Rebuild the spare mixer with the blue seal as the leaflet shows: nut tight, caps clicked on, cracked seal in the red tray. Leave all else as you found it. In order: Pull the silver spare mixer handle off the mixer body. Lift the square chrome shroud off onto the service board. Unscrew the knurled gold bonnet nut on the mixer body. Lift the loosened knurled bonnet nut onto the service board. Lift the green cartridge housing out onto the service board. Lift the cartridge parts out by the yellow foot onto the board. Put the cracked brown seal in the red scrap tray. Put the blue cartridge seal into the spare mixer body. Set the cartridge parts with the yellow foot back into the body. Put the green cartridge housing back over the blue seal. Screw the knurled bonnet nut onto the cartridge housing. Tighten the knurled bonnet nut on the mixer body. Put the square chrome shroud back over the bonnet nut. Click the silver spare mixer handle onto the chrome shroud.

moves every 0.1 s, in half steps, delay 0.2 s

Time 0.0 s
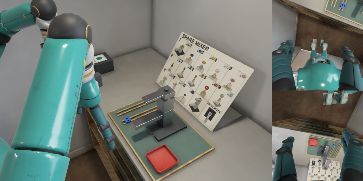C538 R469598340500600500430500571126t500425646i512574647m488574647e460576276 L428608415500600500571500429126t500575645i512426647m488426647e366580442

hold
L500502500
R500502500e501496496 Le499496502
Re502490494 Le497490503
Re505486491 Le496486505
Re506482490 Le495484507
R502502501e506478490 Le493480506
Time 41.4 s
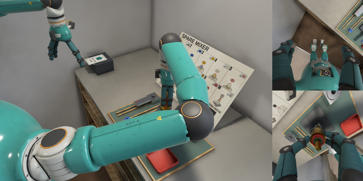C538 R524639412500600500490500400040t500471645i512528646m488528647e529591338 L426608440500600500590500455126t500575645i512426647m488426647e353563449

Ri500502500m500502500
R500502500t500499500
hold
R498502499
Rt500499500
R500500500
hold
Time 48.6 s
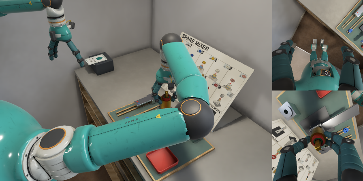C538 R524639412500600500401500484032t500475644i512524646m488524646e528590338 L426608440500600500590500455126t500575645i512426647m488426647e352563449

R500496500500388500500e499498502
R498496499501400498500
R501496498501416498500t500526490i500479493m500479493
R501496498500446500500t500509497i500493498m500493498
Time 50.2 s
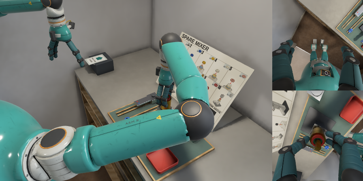C538 R524638412500600500444500417043t500469645i512530646m488530647e529591338 L426608440500600500590500455126t500575645i512426647m488426647e353563449

R501500498500614500500
R500500500500614500500e498494499
R500500500500614500500
R501500498500614500500
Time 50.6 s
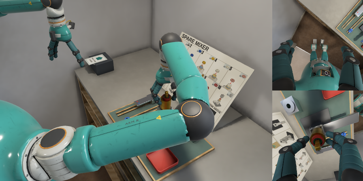C538 R524638412500600500401500488045t500468646i512530646m488531647e529590338 L426608440500600500590500455126t500575645i512426647m488426647e353563449

R501500498499614502500e499496497
R500500500499614502500
R498500499500614500500
R498500499500614500500e498492499
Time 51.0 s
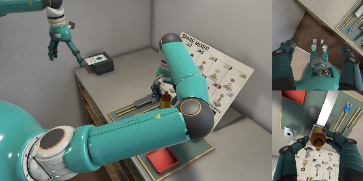C538 R524638412500600500426500568045t500468646i512530646m488531647e528589337 L426608440500600500590500455126t500575645i512426647m488426647e353563449

R500500500500614500500
R500500500500614500500
R498502499500616500500
R498500499500614500500
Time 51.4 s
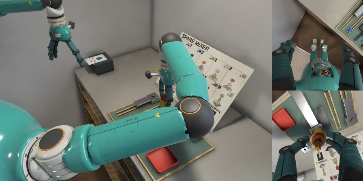C538 R524638412500600500503500600045t500468646i512530646m488531647e528588337 L426608440500600500590500455126t500575645i512426647m488426647e352563449

R500498500500614500500e497492501
R499498502500614500500
R499500502500614500500
R500500500500614500500
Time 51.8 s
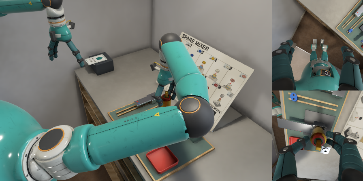C538 R524638412500600500578500563045t500468646i512530646m488531647e528588337 L426608440500600500590500455126t500575645i512426647m488426647e353563449

R500500500500614500500e498492499
R499500502500614500500
R499500502500614500500
R502502501500612500500t500505500i500496500m500496500
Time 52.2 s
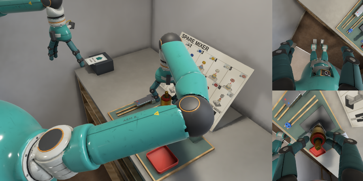C538 R524638412500600500598500482045t500468646i512530646m488531647e528587337 L426608440500600500590500455126t500575645i512426647m488426647e353563449

R502500501500600500500t500506500m500495500
R500500500500584500500t500506500i500496500m500495500e496490499
R500500500500560500500t500501500i500496500m500495500
R500498500500538500500i500501500m500495500
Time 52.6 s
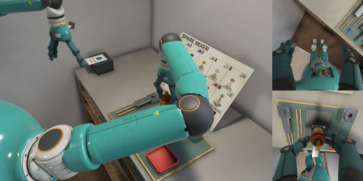C538 R524638412500600500557500418038t500472646i512527646m488527647e528587337 L426608440500600500590500455126t500575645i512426647m488426647e352563449

R500500500500518500500t500509498i500495499m500495499
R500500500t500523491i500485495m500485495
Rt500529488i500480494m500481493
Rt500528488i500479494m500480493
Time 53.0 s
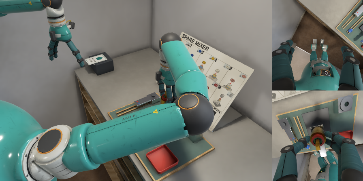C538 R524638412500600500535500406035t500473646i512526646m488525647e527585337 L426608440500600500590500455126t500575645i512426647m488426647e353563449

R501498498500494500500t500532485i500475491m500476491
R501498498500472500500t500535483i500473490m500474490
R500498500500442500500
R500498500500414500500
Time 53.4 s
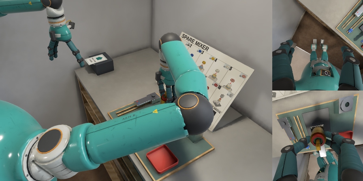C538 R524639412500600500539500408032t500475645i512525646m488524646e527585337 L426608440500600500590500455126t500575645i512426647m488426647e353563449

R501498498500394500500
R501498498500386500500
R500498500502386501500e501500498
R500498500502384501500
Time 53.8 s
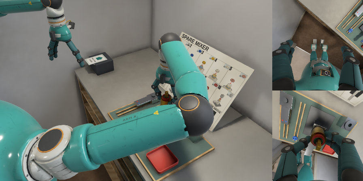C538 R524639412500600500588500453032t500475645i512525646m488524646e527587338 L426608440500600500590500455126t500575645i512426647m488426647e353563449

R500498500500384500500
R500498500500384500500
R500498500500384500500e500502500
R500498500500386500500
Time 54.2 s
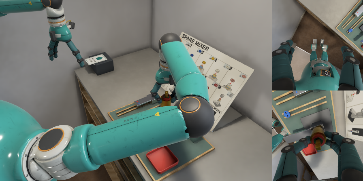C538 R524638412500600500593500537032t500475645i512525646m488524646e528587337 L426608440500600500590500455126t500575645i512426647m488426647e353562449

R500498500500384500500
R500498500500384500500e500500500
R498498499500384500500
R498498499500384500500
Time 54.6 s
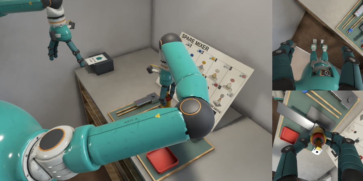C538 R524638411500600500532500595032t500475645i512525646m488524646e528588337 L426608440500600500590500455126t500575645i512426647m488426647e353563449

R498498499499384502500
R498498499498384499500e500502504
R498498499498384499500
R498498499500386500500
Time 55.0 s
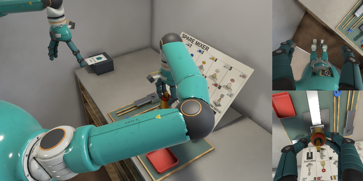C538 R524638412500600501449499586032t500475645i512525646m488524646e528589337 L426608440500600500590500455126t500575645i512426647m488426647e353563449

R498498499500384500500e500500500
R498498499500384500500
R498498499498384499500
R499498497498384499500
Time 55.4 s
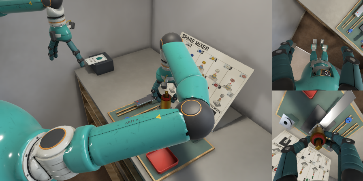C538 R524638412500600501401500516032t500475645i512525646m488524646e528590337 L426608440500600500590500455126t500575645i512426647m488426647e353563449

R499498497500384500500e500500500
R499498497500384500500
R499498497501388498500
R499498497501398498500
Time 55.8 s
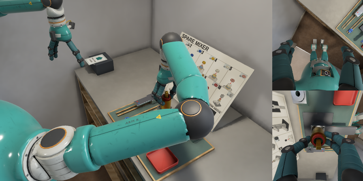C538 R524638412499600500424500435032t500475645i512525646m488524646e529590338 L426608440500600500590500455126t500575645i512426647m488426647e352563449

R499498497500416500500t500527489i500479493m500480493e500500500
R501498498500446500500t500509497i500493498m500493498
R501498498500472500500t500499500i500501500m500501500
Rt500498500i500502500m500502500
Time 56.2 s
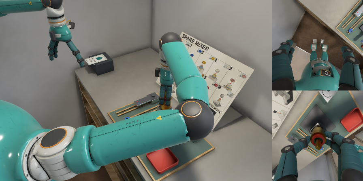C538 R524638412500600500483500402033t500475645i512525646m488524646e529591338 L426608440500600500590500455126t500575645i512426647m488426647e353563449

Rt500498500i500503500m500503500
Rt500497500i500504500m500504500
Ri500503500
R500500500500504500500i500501500
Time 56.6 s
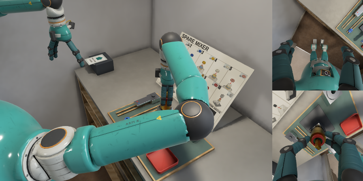C538 R524638412500600500490500400039t500471646i512528646m488527647e529591338 L426608440500600500590500455126t500575645i512426647m488426647e353563449

R500500500500528500500t500499500m500502500
R500500500500556500500t500499500m500501500
R501500498500584500500
R501500498500604500500i500501500e498492499
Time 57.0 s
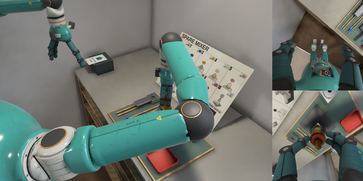C538 R524638412500600500476500403043t500469646i512530646m488530647e529591338 L426608440500600500590500455126t500575645i512426647m488426647e353563449

R502502501498610499500
R500500500500612500500
R501500498500614500500
R501500498500614500500e498492499
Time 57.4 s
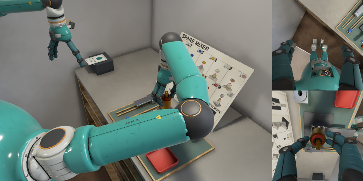C538 R524638412500600500415500447044t500469645i512531646m488530647e529590338 L426608440500600500590500455126t500575645i512426647m488426647e353563449

R500500500500612500500
R500500500500614500500
R501500498500614500500
R499500497500614500500e499496497
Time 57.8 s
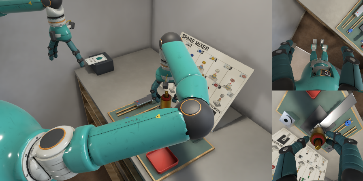C538 R524638412500600500404500529044t500469645i512531646m488530647e528589338 L426608440500600500590500455126t500575645i512426647m488426647e353563449

R499500497500612500500
R498500499500612500500
R500500500502614501500e498492499
R500500500502614501500
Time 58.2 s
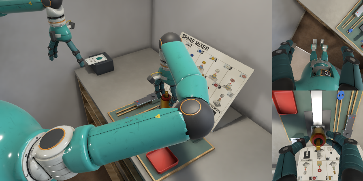C538 R524638411501600500459500591044t500469645i512531646m488530647e528589337 L426608440500600500590500455126t500575645i512426647m488426647e353563449

R498498499500614500500
R498500499499614502500
R499500502500612500500
R499502502500612500500e497492501
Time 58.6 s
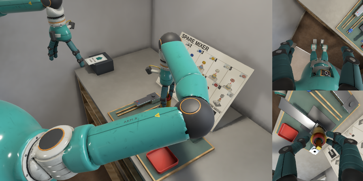C538 R524638411500600500542500591044t500469645i512531646m488530647e528588337 L426608440500600500590500455126t500575645i512426647m488426647e353562449

R499500502500612500500
R499498502500614500500
R500500500500614500500
R500500500500614500500e498494499
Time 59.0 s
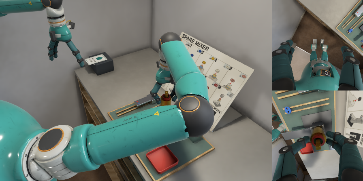C538 R524638412500600500596500528044t500469645i512531646m488530647e528587337 L426608440500600500590500455126t500575645i512426647m488426647e353563449

R500500500500614500500
R499500502500610500500t500504500i500496500m500496500
R501500503500598500500t500505500m500495500
R502500501500582500500t500505500i500496500m500495500
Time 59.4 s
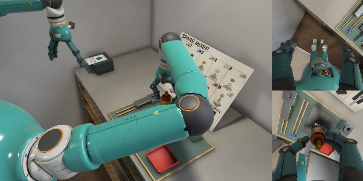C538 R524638412500600500584500446044t500469645i512531646m488530647e527586337 L426608440500600500590500455126t500575645i512426647m488426647e353563449

R500500500500560500500t500505500i500496500m500495500e498494499
R500500500500536500500t500500499i500496500m500501500
R500500500500518500500t500501500i500500501m500499500
Rt500514496i500491498m500489497
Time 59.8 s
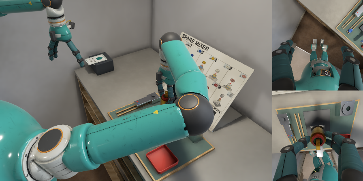C538 R524638412500600500544500410036t500473646i512527646m488526647e527586337 L426608440500600500590500455126t500575645i512426647m488426647e353563449

Rt500527490i500482494m500479493
Rt500532486i500476491m500475491
R500500500500494500500t500531485m500475491
R501498498500470500500t500535483i500473490m500472489
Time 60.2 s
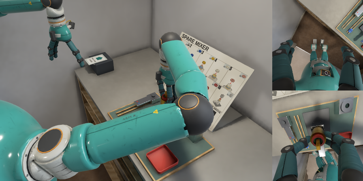C538 R524638412500600500539500408033t500475645i512525646m488525646e527586337 L426608440500600500590500455126t500575645i512426647m488426647e353563449

R501498498500442500500
R501498498501414498500
R501498498501392498500e500498496
R501498498500384500500
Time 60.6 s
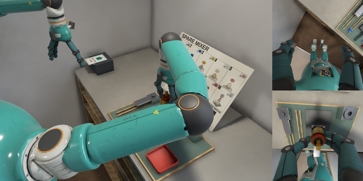C538 R524638412500600500565500424032t500475645i512525646m488524646e527586338 L426608440500600500590500455126t500575645i512426647m488426647e353563449

R501498498500384500500
R501498498500382500500
R501498498500384500500
R501498498500384500500e501502498
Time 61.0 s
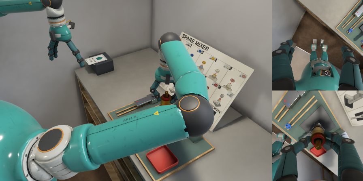C538 R524638412500600500600500500032t500475645i512525646m488524646e528587337 L426608440500600500590500455126t500575645i512426647m488426647e353563449

R501498498500382500500
R500498500500382500500
R500498500499384502500e500500500
R500498500499384502500
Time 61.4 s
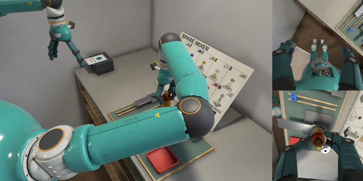C538 R524638411501600500563499578032t500476645i512525646m488524646e528588337 L426608440500600500590500455126t500575645i512426647m488426647e353563449

R500498500500382500500
R500498500500384500500
R500498500500384500500e500500500
R500498500500382500500
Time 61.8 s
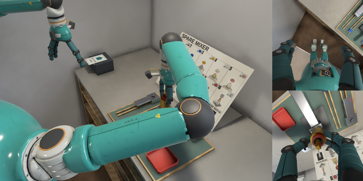C538 R524638412500600500481500598032t500476645i512525646m488524646e528589337 L426608440500600500590500455126t500575645i512426647m488426647e353563449

R498498499500382500500
R498498499500384500500
R498498499500382500500e499498502
R498498499500382500500
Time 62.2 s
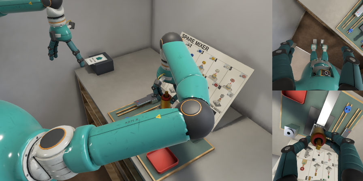C538 R524638412500600500412500548032t500476645i512525646m488524646e528589337 L426608440500600500590500455126t500575645i512426647m488426647e353563449

R498498499501382498500
R498498499501382498500
R498498499498384499500
R498498499498384499500e499498502
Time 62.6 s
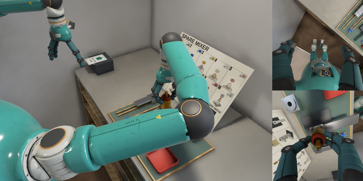C538 R524638412500600501407500463032t500476645i512525646m488524646e528590338 L426608440500600500590500455126t500575645i512426647m488426647e352563449

R499498497500386500500
R499498497500404500500t500534483i500473489
R501498498500430500500
R500496500500462500500
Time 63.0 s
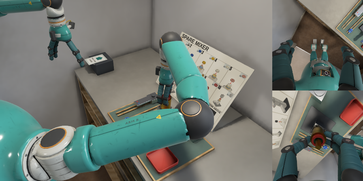C538 R524638412500600500467500406032t500476645i512525646m488524646e529590338 L426608440500600500590500455126t500575645i512426647m488426647e352563449

R500492500500486500500
R500492500
R500496500
hold
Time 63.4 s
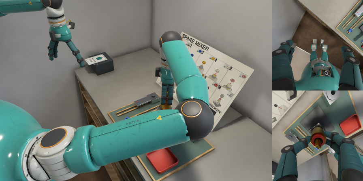C538 R524637412500600500491500400032t500476645i512525646m488524646e529591338 L426608440500600500590500455126t500575645i512426647m488426647e353563449

hold
R500478500
R500454500
R498434499
R498424499e491476512
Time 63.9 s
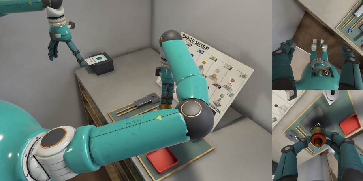C538 R524635412500600500491500400032t500476645i512525646m488524646e529591339 L426608440500600500590500455126t500575645i512426647m488426647e353563449

R500420500e489472517
R501422498500504500500e489474517
R506442490500516500500
R515468478500534500500
